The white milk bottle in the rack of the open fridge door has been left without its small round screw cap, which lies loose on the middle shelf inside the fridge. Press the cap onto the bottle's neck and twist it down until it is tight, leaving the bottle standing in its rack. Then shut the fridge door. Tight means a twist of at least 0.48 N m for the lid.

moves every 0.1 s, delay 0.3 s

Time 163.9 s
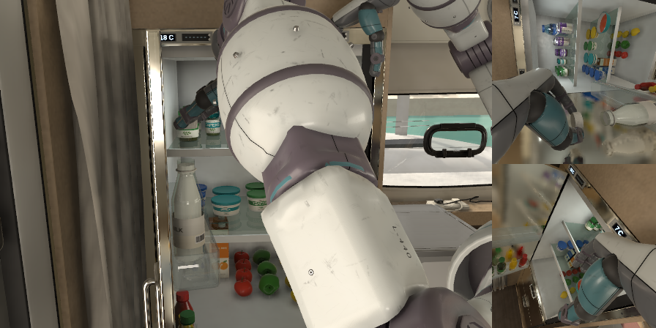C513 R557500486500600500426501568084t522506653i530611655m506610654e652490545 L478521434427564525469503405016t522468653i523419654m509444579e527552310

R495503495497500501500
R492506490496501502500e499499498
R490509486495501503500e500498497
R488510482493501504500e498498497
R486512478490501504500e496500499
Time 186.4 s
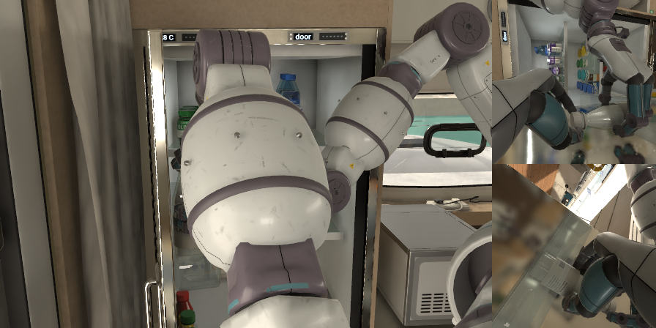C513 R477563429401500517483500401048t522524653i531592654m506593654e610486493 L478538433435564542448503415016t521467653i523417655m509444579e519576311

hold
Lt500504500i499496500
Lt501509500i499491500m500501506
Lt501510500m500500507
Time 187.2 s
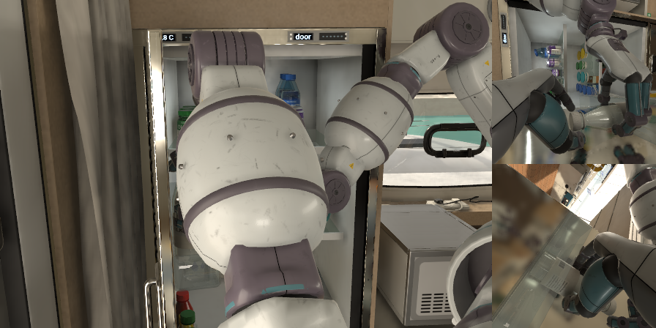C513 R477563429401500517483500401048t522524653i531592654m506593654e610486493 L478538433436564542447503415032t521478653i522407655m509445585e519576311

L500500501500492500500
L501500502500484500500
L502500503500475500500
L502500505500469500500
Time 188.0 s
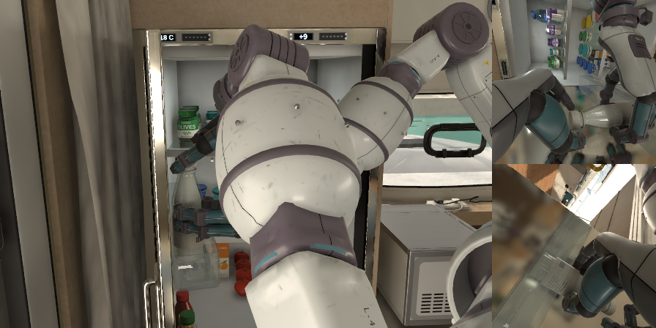C513 R476563429401500517483500401048t522524653i531592654m506593654e610486493 L477538433424565509490503401031t521477653i522406655m509446593e524561309

L499500507500466501500
L498501507500466500500
L498500507500466500500
L498499506500470501500
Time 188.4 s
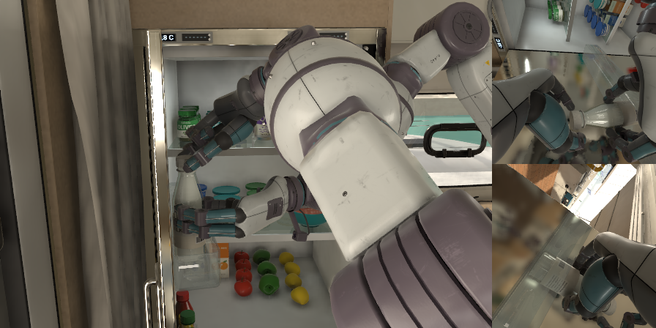C513 R477563429401500517483500401048t522524653i531592654m506593654e610485493 L477538434429564471539502408031t521477653i522406655m509446593e535527315

L498500504500478501500
L498500502500486501500t500497500i500504500
Lt500494500i501507500
Lt500490500i501510500
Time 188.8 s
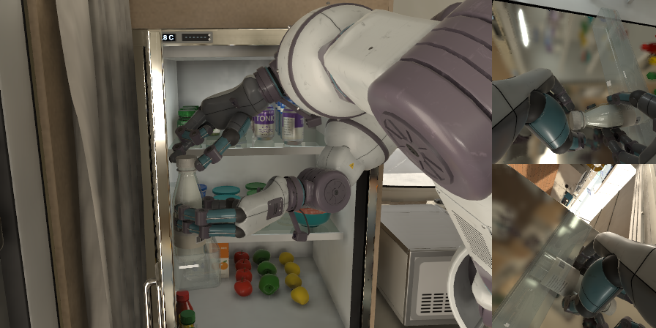C513 R477563429401500517483500401048t522524653i531592654m506593654e610486493 L477538435447564445573503432031t521477653i522406655m509446593e543502333

Lt500490500i501505500
Lt500497500i500505500
Lt500497500i500501500
Lt500494498i501510498m500500499
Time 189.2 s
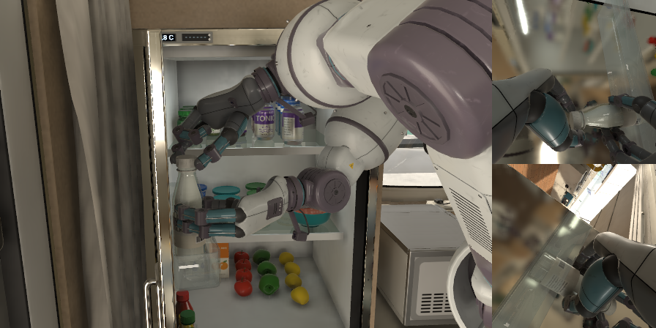C513 R477563429401500517483500401048t522524653i531592654m506593654e610485493 L477538435449564442577503436018t521469653i523415655m509446593e544499337

Lt502483496i503519495m500500496
L500500499500503500500t502477493i504525492
L501500498500511500500t502479494i504522493m500500496
L502500496500517500500m500500496
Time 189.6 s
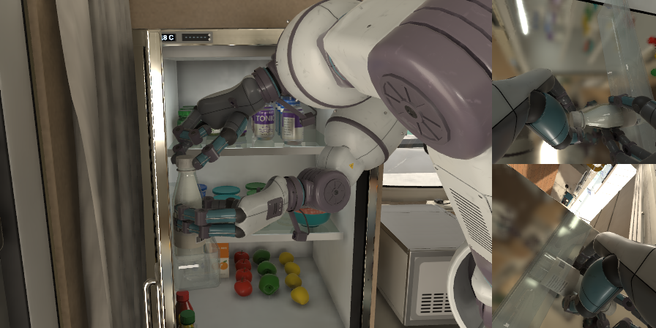C513 R477563429401500517483500401048t522524653i531592654m506593654e610485493 L477538435449564442577503436015t521467653i523417655m509446591e543499337

L502500495500520500500t501483496i502519495m500500496
L502501495500520499500i502519495m500500496
L502501496500520499500i502518495m500500496
L501501497500519500500t501484496m500500496
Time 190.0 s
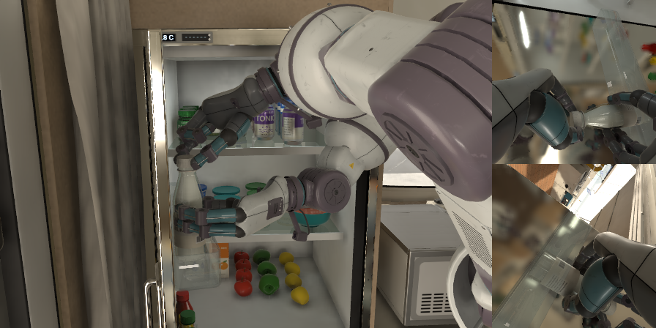C513 R477563429401500517483500401048t522524653i531592654m506593654e610485493 L477538435438564454562503422014t522466653i524417654m509446586e541509326

L500501497500519500500t501485497i503516496m500500496
L500501496500520499500t501486497m500499497e482553480
L500501496500520499500t501487497i502515496e481554484
L499501496500520500500t501489497i502513497m500498498
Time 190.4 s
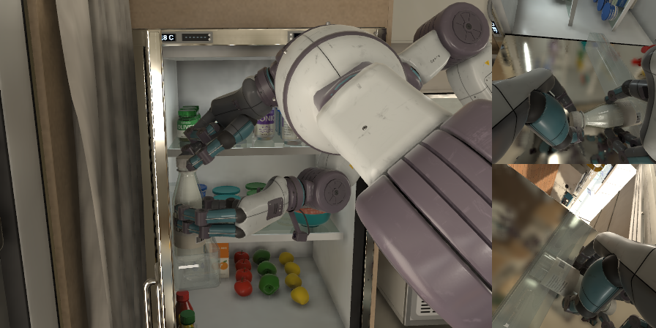C513 R477563429401500517483500401048t522524653i531592654m506593654e610486493 L477538434428564473538503407014t522466653i523417655m509446581e536528315

L499501496500519500500t500490497i501512497
L500501496500519499500
L499501496499519499500t501488497i502514496
L499501496499519500500t501485497i502517496
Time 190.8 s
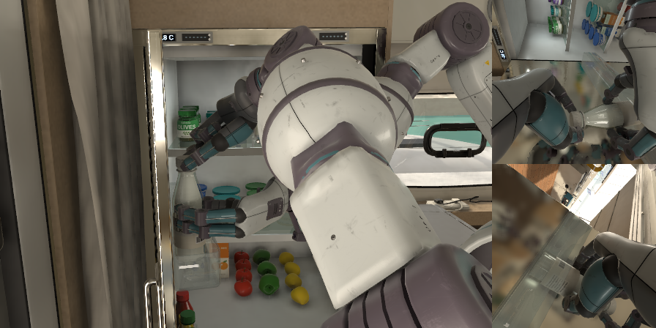C513 R477563429401500517483500401048t522524653i531592654m506593654e610485493 L477538434423564497506503400016t522467653i523417655m509444578e528550309

L499501496500520500500t501484496i503518495
L498501496500520499500t501483496
L497501497499519499500t501484496
L498501497499519499500t501487497i502515496
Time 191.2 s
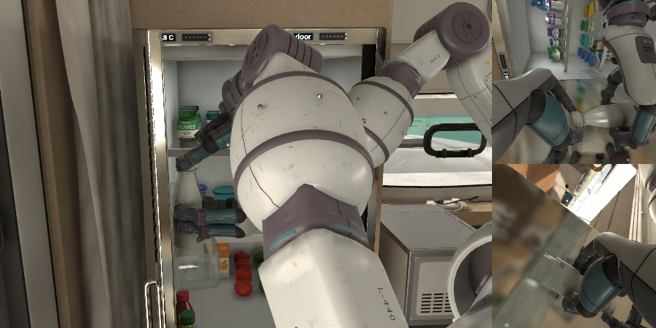C513 R477563429401500517483500401048t522524653i531592655m506593654e610485493 L478538433425563517481503402015t522466653i523417655m509444578e522568310

L498501497499519500500
L498501497500516500500i502516496
hold
hold
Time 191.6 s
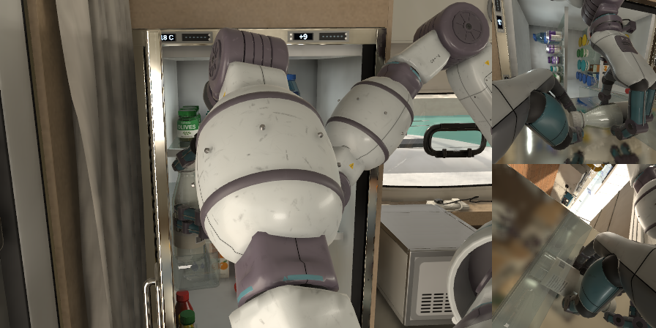C513 R477563429401500517483500401048t522524653i531592654m506593654e610485493 L477538433433564539451503413015t521466653i523417655m509444578e520576311

L500501500499500499500
hold
L499501500
hold
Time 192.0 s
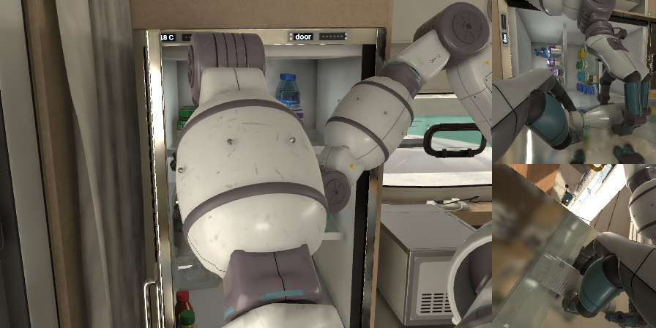C513 R477563429401500517483500401048t522524653i531592655m506593654e610485493 L477538433436564542447503415015t521466653i523417655m509444578e519577311

Lt501493498i501509498
Lt500499500i500501500
Lt500501500i500499500
hold
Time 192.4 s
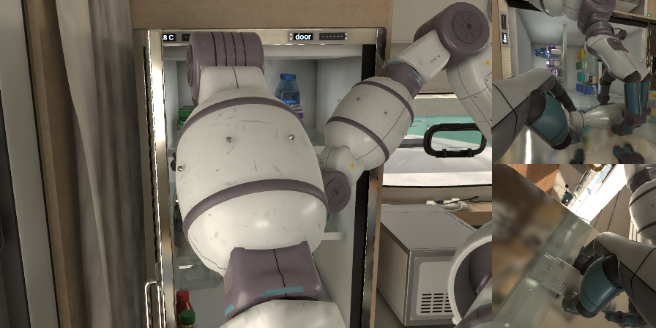C513 R477563429401500517483500401048t522524653i531592654m506593654e610485493 L477538433436564542447503415016t521467653i523417655m509444578e519577311

Lt500501500i500500499
Lt500501500i500500499
Lt500505500i499496500
Lt500509500i499492500m500501506
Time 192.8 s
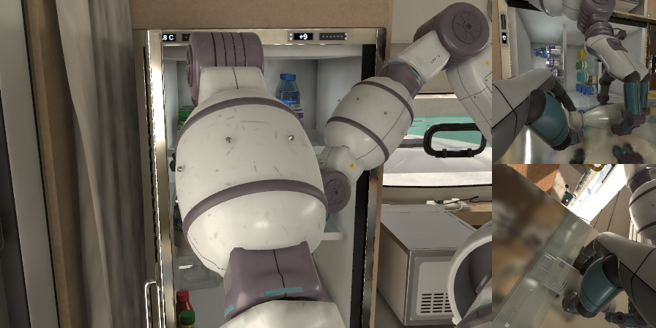C513 R477563429401500517483500401048t522524653i531592654m506593654e610486493 L477539433436564542448503415018t521468653i522414655m509444578e519577311

Li499492500m500503509
Li499496500m500501510
Li500499500m500500508
Lm499499506
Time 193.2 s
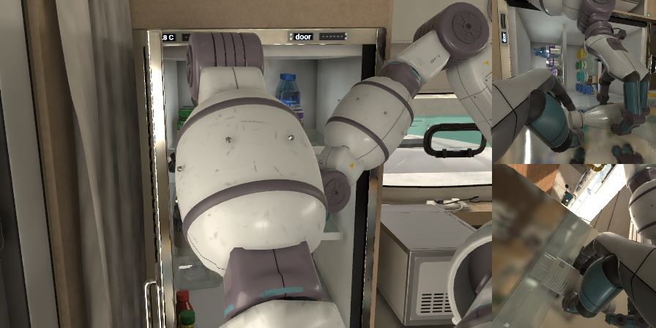C513 R477563429401500517483500401048t522524653i531592654m506593654e610485493 L477539433436564542448503415029t521476653i522407654m509446585e519577311

L500500501500498500500
L501499501500492500500
L502499502500484500500m500500501
L503499504500475501500
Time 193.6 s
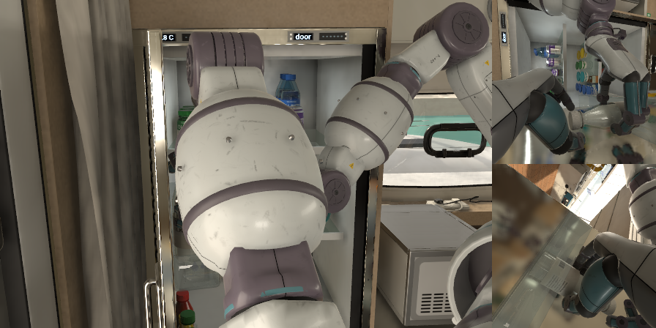C513 R477563429401500517483500401048t522524653i531592654m506593654e610485493 L477539433435564541449503414031t521477653i522406655m508445592e519577311

L503499506500469501500
L503499506500467501500
L502499506500466500500e522433499
L501500507500465500500
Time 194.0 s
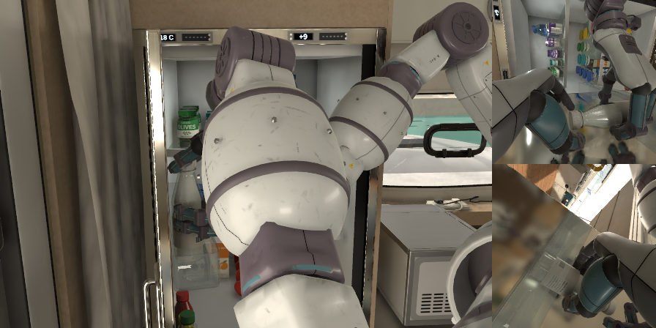C513 R476563429401500517483500401048t522524653i531592654m506593654e610485493 L477538433426564518479503402031t521477653i522406655m508446593e522567310

L500500507500465501500
L499499507500466501500
L499500507500466501500
L498500506500467501500
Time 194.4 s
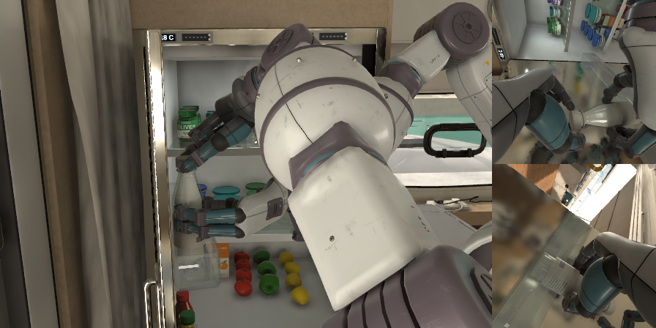C513 R477563429401500517483500401048t522524653i531592654m506593654e610485493 L477538434426565480528502404031t521477653i522406655m508446593e533536312

L497500506500470501500
L497499504500477501500
L498500502500486500500t500498500i500503500
L500500499500494500500t501494500i501506500
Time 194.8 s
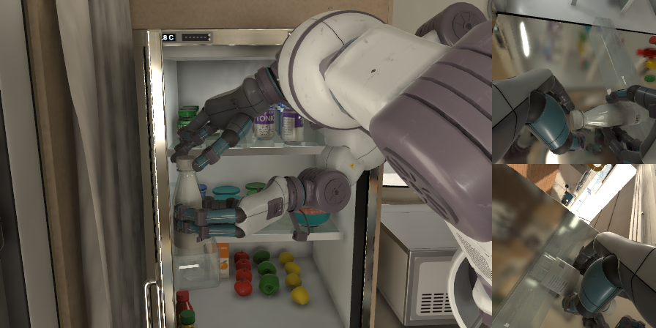C513 R477563429401500517483500401048t522524653i531592654m506593654e610486493 L477538434443564449568502427031t521477653i522406655m508446593e543505330

L500501498t501491500i501509500
Lt500497500i500504500
L500500500t500494499i500507499m500500499
Lt501484497i502516496m500500496
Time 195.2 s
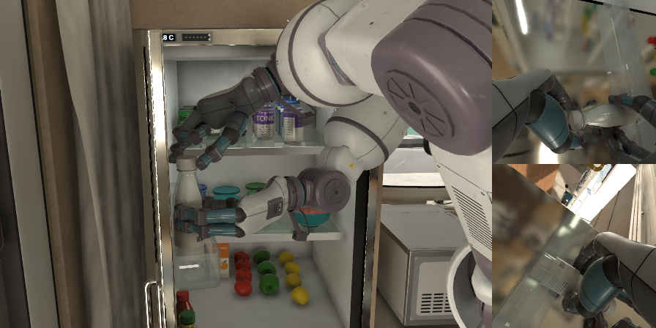C513 R477563429401500517483500401048t522524653i531592654m506593654e610486493 L477538435450564442577503436023t522472653i523411655m508446593e544498337

Lt502473493i504527492
Lt503473492i505527491m500500496
Lt503472491i505529490m500500496
L500501499m500500496
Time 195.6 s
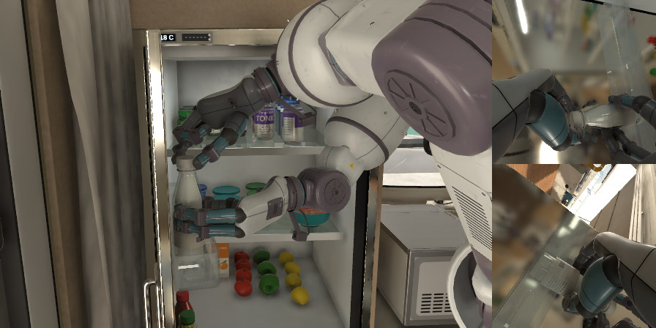C513 R477563429401500517483500401048t522524653i531592654m506593654e610486493 L477538435450564442577503436015t522466652i523417654m508445590e544498337

L500502499500503500500i504528491m500500496
L501502499500511500500t503474492i504527491m500500496
L502502497500517500500t503476493i504526492m500500496
L502502495500519499500t503477493i504525492m500500496e487540465
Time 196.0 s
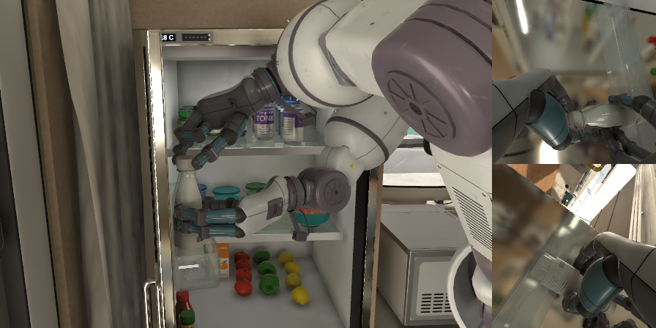C513 R477563429401500517483500401048t522524653i531592654m506593654e610486493 L477538435449564443576503435014t522466652i523417654m509445585e544499336

L501502494500520499500t503479494i504523493e486544467
L500502496500520500500t502480495i503522494m500499497e486546469
Rt504533492i499478495m500488497 L500502497500519500500t502481495i503521494
L500502496500519499500
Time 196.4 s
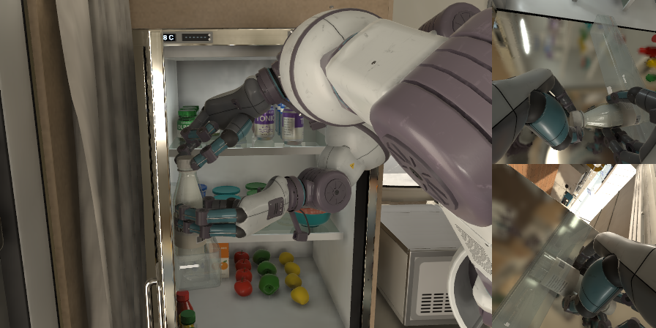C513 R477563429401500517483500401048t522524653i531592654m506593654e610486493 L477538434434564460554503416014t522466652i523417654m509445580e540513323

L501502496500520499500t502482495i503520494
L500502496500520500500t502484496i503519495
L499502496500519500500i503520495
L499502496500519500500t502483495
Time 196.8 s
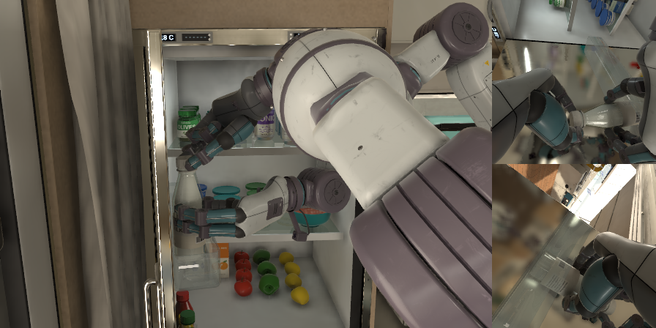C513 R477563429401500517483500401048t522524653i530592655m506593654e610486493 L478538434426564480529503404015t521466652i523416654m509444578e534533313

L499502496499520499500
L499502496499520499500
L499502496500519499500t502484496i503520494
L498502496500519500500
